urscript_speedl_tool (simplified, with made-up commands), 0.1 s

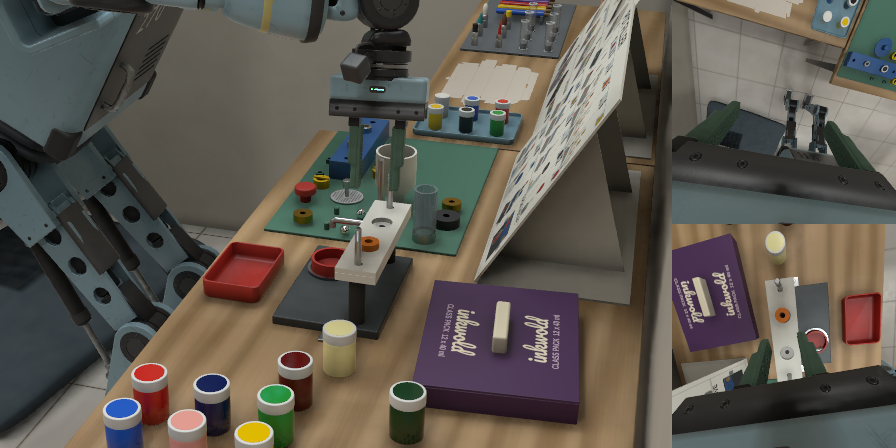R 49 543 1207, -4 96 -28, -99 0 17, 35. L 19 347 1951, 0 100 0, -26 0 -96, 110. Camera 703, 0 45 89, 100 -1 0

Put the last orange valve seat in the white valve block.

right: speedl(in_tool([-0.128, -0.023, -0.056, 0.40, -0.15, -1.38]), a=5)
right: rq_move(165)
left: speedl(in_tool([0.000, 0.000, 0.000, 0.00, 0.00, 0.00]), a=5)
left: rq_move(0)
